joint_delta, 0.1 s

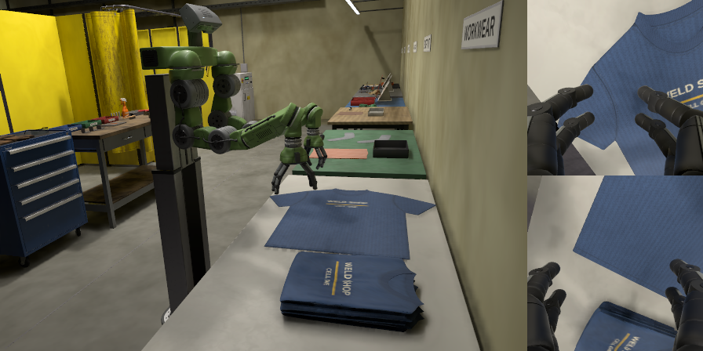R joints 14 -8 83 40 115 154 71, 509 -300 1010, 0 0 -100, 87 50 0, 125, tips 18 -71 147, 18 70 147, -18 70 147, -18 -70 147. L joints 5 -17 73 56 121 147 -89, 490 230 950, 0 0 -100, 91 -42 0, 50, tips 18 33 147, 18 -33 147, -18 -33 147, -18 33 147. Torso joints 756. Base. Camera 805 -1618 1448, -28 92 -28, 96 28 -5

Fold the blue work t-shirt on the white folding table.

R503499482521508493519481t500510499i500489499m500489499r500511499 L502506488503504495515499t500500500i500500500m500500500r500500500
